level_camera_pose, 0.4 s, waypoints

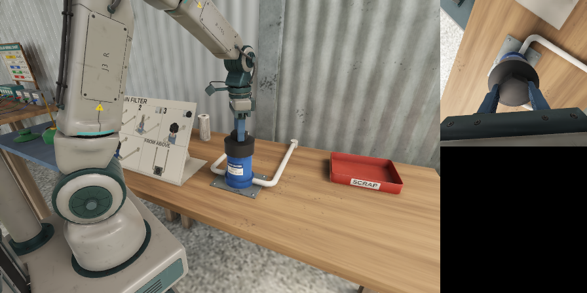R 51 270 635, -1 100 0, -11 0 99, 49. Base. Camera 457, -2 44 90, 100 4 0
R513567409499600500489500599049 B500500500

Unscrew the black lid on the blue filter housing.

R513567408500600502510498599069
